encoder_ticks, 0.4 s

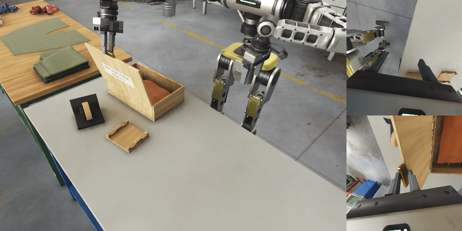R joints 89 34 -69 48 82 -81 -79, 662 -289 316, 37 19 -91, -93 0 -38, 21. L joints 88 57 -84 127 -86 89 -27, 341 180 244, -2 -9 -100, 99 -12 -1, 79. Torso joints 484. Base. Camera 1175 526 780, -56 -51 -66, -67 74 0
3057,2431,1266,2597,2976,1130,1147,21,3047,2701,1088,3497,1069,3063,1746,79,484,0,0,2048

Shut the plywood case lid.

3051,2447,1266,2631,2973,1134,1162,28,3047,2701,1088,3498,1070,3063,1746,79,484,0,0,2048
